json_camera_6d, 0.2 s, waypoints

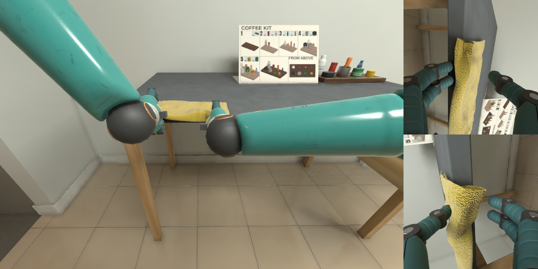R 40 -42 507, -1 -19 98, 0 98 19, 50, tips 0 -34 146, 12 33 147, -12 32 147. L -137 -70 481, -11 -21 97, -3 -98 -22, 51, tips 0 35 145, 12 -34 146, -12 -34 146. Base. Head 0 32. Camera 1060, 0 -85 -52
{"right": {"position": [0.040, -0.042, 0.507], "rotation": [1.000, -0.001, 0.010, -0.001, 0.982, 0.190], "gripper": 0.050, "thumb": [0.000, -0.034, 0.146], "index": [0.012, 0.033, 0.147], "middle": [-0.012, 0.032, 0.147]}, "left": {"position": [-0.137, -0.070, 0.481], "rotation": [-0.993, 0.055, -0.102, -0.032, -0.976, -0.217], "gripper": 0.051, "thumb": [0.000, 0.035, 0.145], "index": [0.012, -0.034, 0.146], "middle": [-0.012, -0.034, 0.146]}, "base": [0.000, 0.000, 0.000], "head": [0.002, 0.551]}

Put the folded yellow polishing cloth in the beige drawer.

{"right": {"position": [0.040, -0.042, 0.507], "rotation": [1.000, 0.000, 0.010, -0.001, 0.982, 0.190], "gripper": 0.046, "thumb": [0.000, -0.031, 0.146], "index": [0.012, 0.031, 0.147], "middle": [-0.012, 0.030, 0.147]}, "left": {"position": [-0.137, -0.071, 0.480], "rotation": [-0.993, 0.055, -0.102, -0.032, -0.976, -0.217], "gripper": 0.047, "thumb": [0.000, 0.032, 0.145], "index": [0.012, -0.031, 0.146], "middle": [-0.012, -0.031, 0.146]}, "base": [0.000, 0.000, 0.000], "head": [0.002, 0.551]}
